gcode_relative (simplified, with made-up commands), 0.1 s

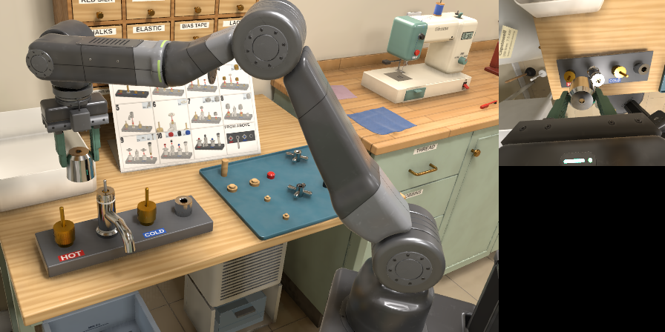R 695 21 232, -1 0 -100, -66 -75 1, 51. Camera 158 769 760, 22 -83 -51, -95 -30 9

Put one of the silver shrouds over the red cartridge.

G91 G1 X8.9 Y11.5 Z-13.7 A0.0 B0.0 C0.0 S40.6
